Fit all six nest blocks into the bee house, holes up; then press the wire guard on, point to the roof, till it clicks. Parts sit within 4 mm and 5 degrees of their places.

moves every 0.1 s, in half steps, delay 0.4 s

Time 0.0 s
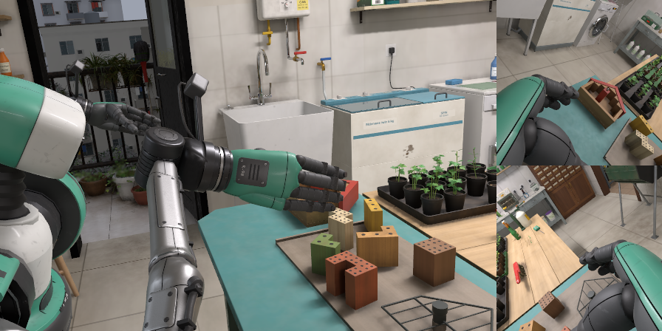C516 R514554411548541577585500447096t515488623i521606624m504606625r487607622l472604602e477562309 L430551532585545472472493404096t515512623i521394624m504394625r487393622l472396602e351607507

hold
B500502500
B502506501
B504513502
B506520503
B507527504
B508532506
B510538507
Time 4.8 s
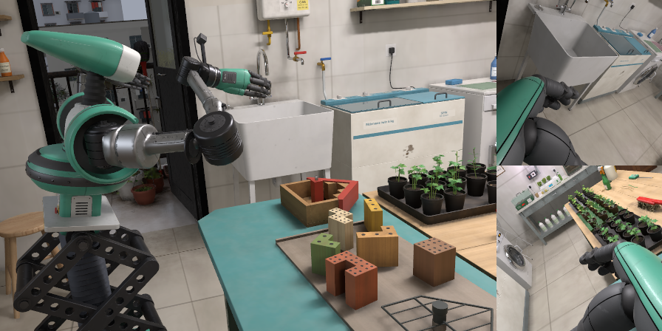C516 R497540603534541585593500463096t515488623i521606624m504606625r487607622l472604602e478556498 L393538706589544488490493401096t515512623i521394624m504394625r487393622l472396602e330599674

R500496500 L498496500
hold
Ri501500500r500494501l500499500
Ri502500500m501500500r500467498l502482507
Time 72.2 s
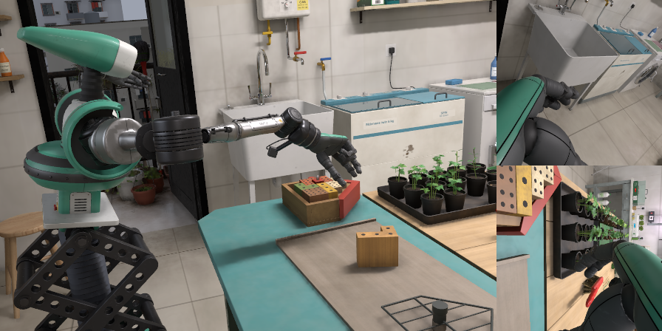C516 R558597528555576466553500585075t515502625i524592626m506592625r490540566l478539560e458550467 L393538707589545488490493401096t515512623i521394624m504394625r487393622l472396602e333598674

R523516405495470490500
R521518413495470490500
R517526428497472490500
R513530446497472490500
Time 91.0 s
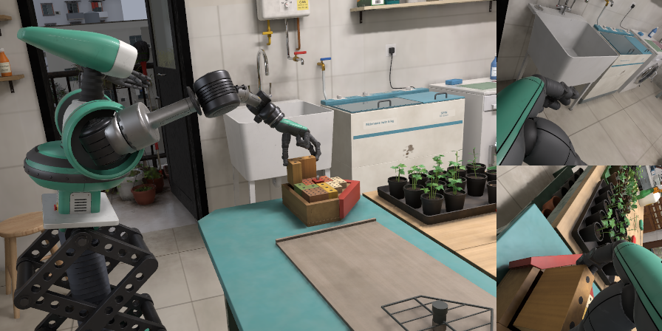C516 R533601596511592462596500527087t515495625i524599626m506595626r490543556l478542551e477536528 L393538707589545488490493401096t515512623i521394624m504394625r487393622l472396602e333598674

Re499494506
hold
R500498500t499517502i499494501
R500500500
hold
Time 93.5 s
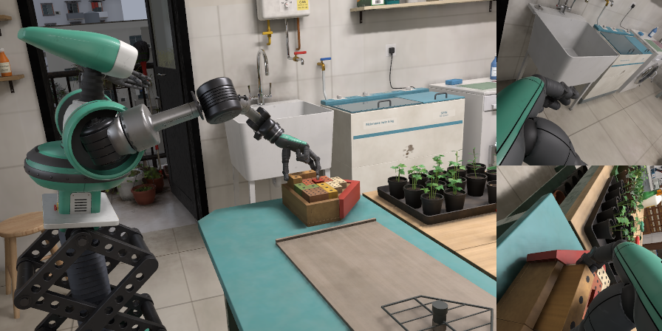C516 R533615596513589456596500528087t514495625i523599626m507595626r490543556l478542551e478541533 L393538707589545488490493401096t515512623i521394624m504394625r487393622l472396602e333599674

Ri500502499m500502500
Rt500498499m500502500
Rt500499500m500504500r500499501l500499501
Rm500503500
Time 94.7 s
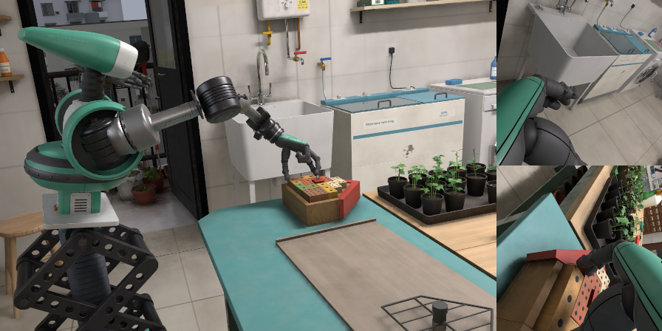C516 R533611595514588455596500529080t515501625i523600626m506591625r490540565l479539559e478538532 L393538707589545488490493401096t515512623i521394624m504394625r487393622l472396602e333599674

R525486395494502497500t500516501i500495501m500501499r500501498l500501498e495496414
R526488397494500497500t500504500i500496500m500497500r500500501l501500500e495512410
R523496395494500497500t500503499i500492499m500495500r500500501l500500501e491520410
R525492395493502495500t500505499i500491499m500496500e485520413
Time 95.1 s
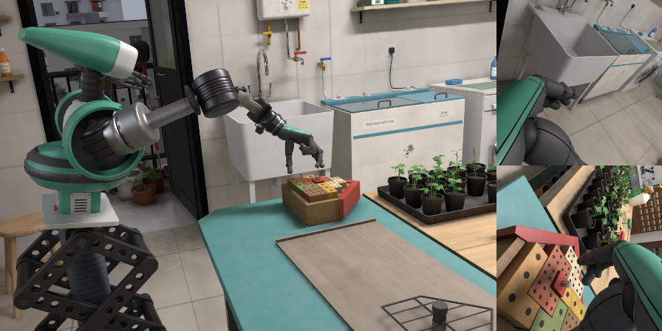C516 R537603578517586452596497528080t515495625i524603625m506579625r490540566l479539559e477534518 L393538707589545488490493401096t515512623i521394624m504394625r487393622l472396602e333599674

R525496393493502495500t500508499i500489499m500498500
R525494395493500495500t500510500i500488500e478530420
R523496395494500497500t500510500i500487500e472532422
R525498395496502496500t500504500i500498501m500497500l501500499
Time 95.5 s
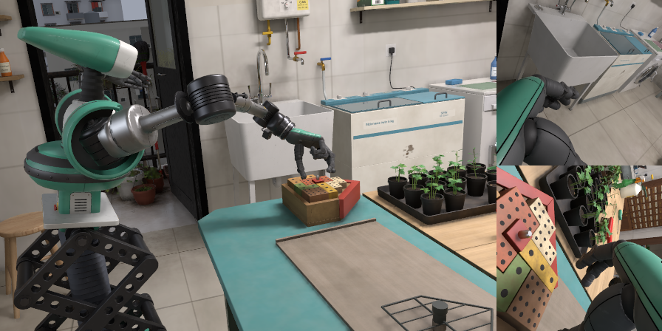C516 R542601556519583448596495528065t515505625i523592625m506577625r490540566l478539560e475537499 L393538707589545488490493401096t515512623i521394624m504394625r487393622l472396602e333599674

R525498395496502496500t501510499i500496500m500494499r500500497l501500497
R523498395494500497500t500502500i500496500m500501500r501500500l501500500
R523500393493500495500t500504500m500500499r500500501
R523500393495500494500t500498500m500504501
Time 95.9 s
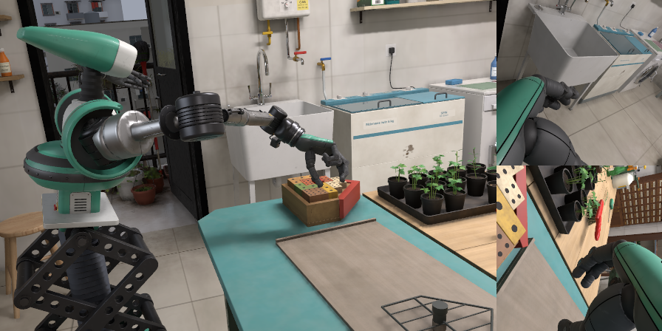C516 R547600536522581445596494528047t515515625i523579625m506575625r490540566l478539560e471542486 L393538707589545488490493401096t515512623i521394624m504394625r487393622l472396602e333599674

R525502395496500496500
R526502397494502497500
R523502395493502495500
R523504395495500494500
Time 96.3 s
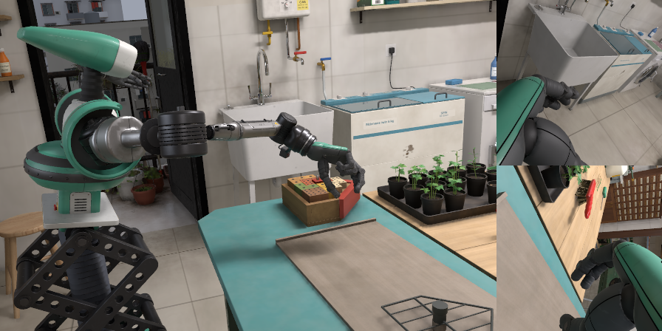C516 R552600513524578442596492528040t515520624i523576625m506573624r490540566l479539559e463547472 L393538707589545488490493401096t515512623i521394624m504394625r487393622l472396602e333598674

R523504395495500494500
R523506395495500494500
R523506395494500497500
R524508397494500497500
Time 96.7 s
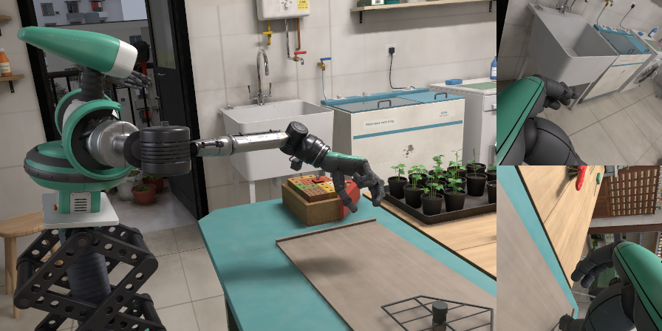C516 R558601487526575439595490528042t515518624i523575625m506576626r490540566l479539560e453554462 L393538707589545488490493401096t515512623i521394624m504394625r487393622l472396602e333598674

R524510397495500494500
R524512397495500494500
R524514397493500495500
R524518399493500495500
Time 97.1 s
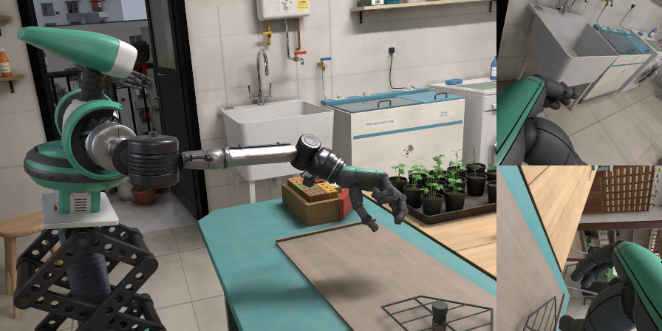C516 R564602464528571436595488528042t515518624i523575625m506576626r490540566l479539560e449556459 L393538707589545488490493401096t515512623i521394624m504394625r487393622l472396602e333598674

R524522401493500493500
R520528416493500493500
R516534438493500495500
R510536463
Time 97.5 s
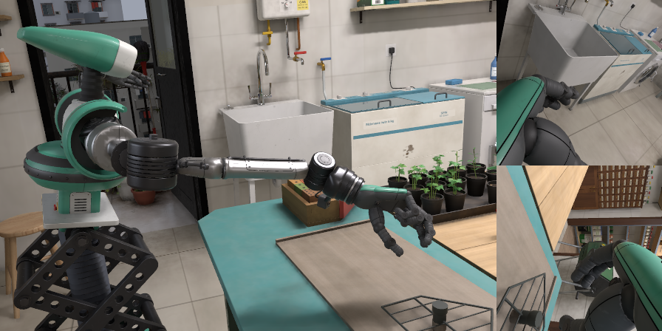C516 R569606442530568433595486529042t515518624i523575625m506576626r490540566l479539560e450557460 L393538707589545488490493401096t515512623i521394624m504394625r487393622l472396602e333598674

R505534485498500496500
R502524498
R500510502
hold
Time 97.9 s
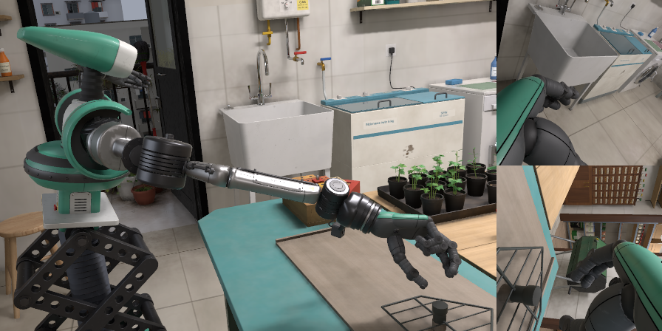C516 R572611427532564430594484529042t515518624i523575625m506576626r490540566l479539560e454558463 L393538707589545488490493401096t515512623i521394624m504394625r487393622l472396602e333598674

hold
hold
hold
R502520500
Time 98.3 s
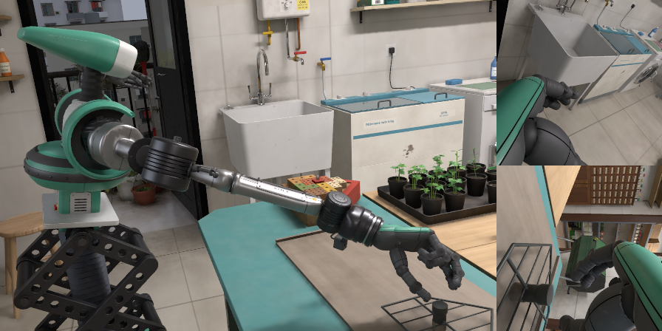C516 R573616427533563430594483529042t515518624i523575625m506576626r490540566l479539560e456560465 L393538707589545488490493401096t515512623i521394624m504394625r487393622l472396602e333598674

R504540500
R504544500
R500538500t500502500i500497500m500497500
R498526500t500505500i500495500m500494500
R500514500i500495500
R500504500t500504500i500495500m500494500
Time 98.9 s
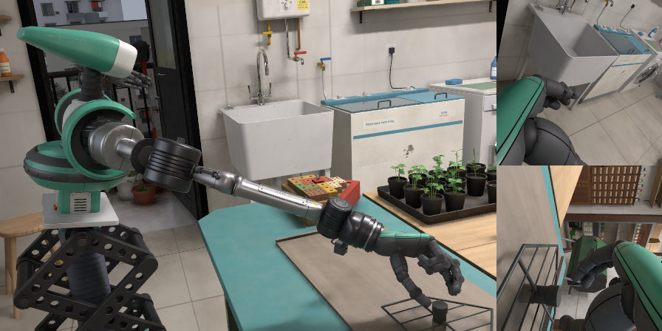C516 R573621427533563430594483529042t515518624i523575625m506576626r490540566l479539560e458562467 L393538707589545488490493401096t515512623i521394624m504394625r487393622l472396602e333598674

Rt500503500i500495500m500494500
Rt500503500i500495500m500494500
R500500500t500504500i500495500m500494500
Rt500504500i500495500m500494499
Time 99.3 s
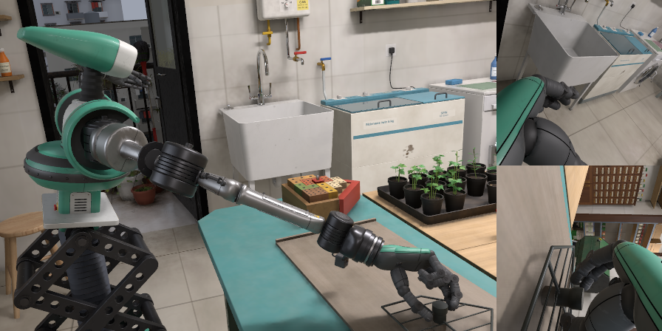C516 R573626427533563430594483529034t515522624i523571625m506571626r490540566l479539560e459564468 L393538707589545488490493401096t515512623i521394624m504394625r487393622l472396602e333598674

Rt500504500i500495500m500499499
Rt500499500i500495500
Ri500494500
Rt500505499i500498499m500496499r500500499
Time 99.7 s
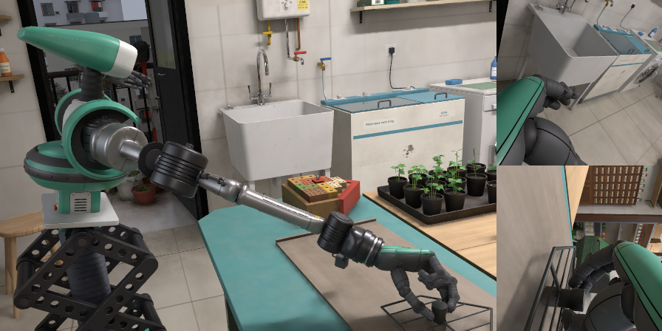C516 R573626427533563430594483529023t515526624i523564626m506564626r490540566l479539560e460564469 L393538707589545488490493401096t515512623i521394624m504394625r487393622l472396602e333598674

Rt501513497i499495498m500493498r500500497l500500498
R498496500t501519494i498492496m500490496
R500480500t501519494i498491496r500500497l501500497
R500462500t501518495i498490496m499490496r500500497
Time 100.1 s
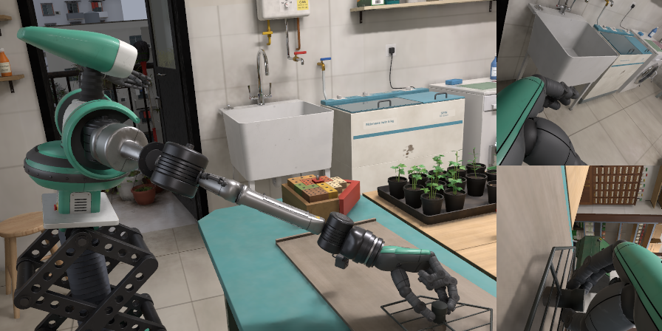C516 R573626427533563430594483529020t515526624i524560626m506564625r490540566l479539560e460564469 L393538707589545488490493401096t515512623i521394624m504394625r487393622l472396602e333598674

R496442502r500500497l501500497
R495430511i499491497r500500497
R491424531r500500497l500500498
R490424555500502502500r500501497l500500498
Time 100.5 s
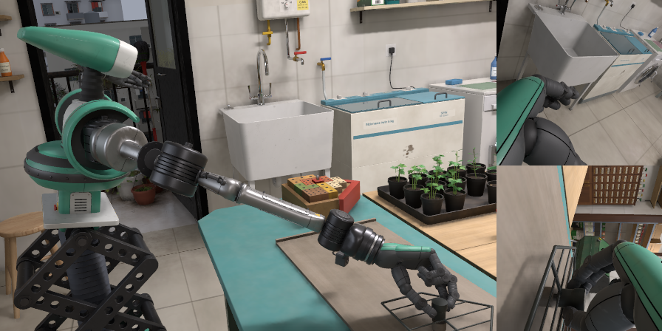C516 R573624427533563430594483529017t516529624i523560625m507562625r490540563l479539557e459563468 L393538707589545488490493401096t515512623i521394624m504394625r487393622l472396602e333598674

R486434576
R483446588r500501498l500501498
R481456594
R482462598
